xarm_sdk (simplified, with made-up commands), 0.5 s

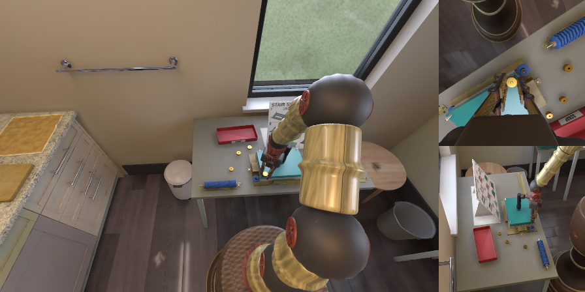R 435 -190 96, 0 0 -100, 66 75 0, 23. Base. Camera 49 169 951, 58 -16 -80, -27 -96 0
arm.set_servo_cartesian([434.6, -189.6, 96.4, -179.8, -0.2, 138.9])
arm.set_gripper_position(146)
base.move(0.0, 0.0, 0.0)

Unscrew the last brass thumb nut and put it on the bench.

arm.set_servo_cartesian([434.5, -189.8, 95.9, -179.8, -0.1, 100.4])
arm.set_gripper_position(211)
